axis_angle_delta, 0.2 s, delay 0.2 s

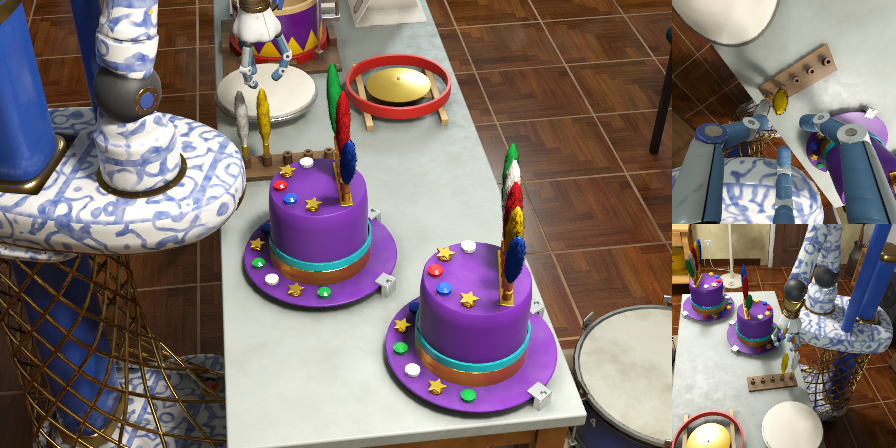R 199 317 240, 0 0 -100, 72 -70 0, 41, tips 0 -29 146, 25 14 146, -24 14 146. Base. Camera 685 -1323 1260, -16 75 -64, 98 19 -2

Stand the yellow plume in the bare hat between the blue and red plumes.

position: -0.1 0.4 -0.6; rotation: -0.01 0.00 -1.00 1.0; gripper: 4.1; thumb: 0.0 0.0 0.0; index: 0.0 0.0 0.0; middle: 0.0 0.0 0.0
base: 0.0 0.0 0.0
